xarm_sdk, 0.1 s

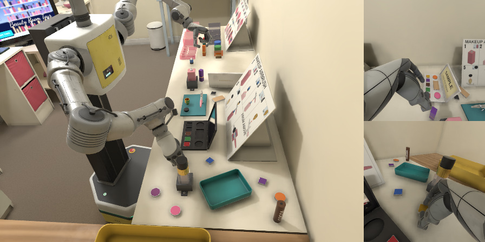R 534 -259 14, 33 18 -93, 51 -86 2, 9, tips 17 33 122, 18 68 124, 7 47 76, -11 44 68. L 452 420 199, 24 -53 -82, -91 -42 0, 16, tips 16 -28 122, 18 -73 123, 7 -47 80, -11 -44 71. Base. Camera 803 -876 778, -30 71 -64, 95 30 -10
right.set_servo_cartesian([533.6, -258.7, 13.5, 179.0, -21.8, 31.1])
right.set_gripper_position(71)
right.move_thumb(16.7, 32.7, 122.4)
right.move_index(18.0, 68.0, 124.1)
right.move_middle(6.9, 47.0, 75.8)
right.move_ring(-10.6, 43.6, 67.6)
left.set_servo_cartesian([452.1, 419.7, 198.9, 179.8, -35.2, -65.3])
left.set_gripper_position(129)
left.move_thumb(16.0, -28.1, 122.5)
left.move_index(17.6, -73.1, 123.3)
left.move_middle(7.1, -46.8, 80.3)
left.move_ring(-10.8, -43.9, 71.2)
base.move(0.0, 0.0, 0.0)

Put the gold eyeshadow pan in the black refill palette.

right.set_servo_cartesian([533.2, -258.8, 25.9, 179.0, -21.8, 31.2])
right.set_gripper_position(0)
right.move_thumb(16.7, 36.4, 121.3)
right.move_index(19.1, 64.0, 122.5)
right.move_middle(6.9, 47.0, 72.8)
right.move_ring(-10.6, 44.6, 64.6)
left.set_servo_cartesian([451.9, 419.8, 199.0, 179.8, -35.3, -65.4])
left.set_gripper_position(132)
left.move_thumb(15.6, -27.5, 122.1)
left.move_index(17.2, -72.4, 123.3)
left.move_middle(7.1, -46.9, 80.0)
left.move_ring(-10.8, -43.8, 70.7)
base.move(0.0, -0.3, 0.0)
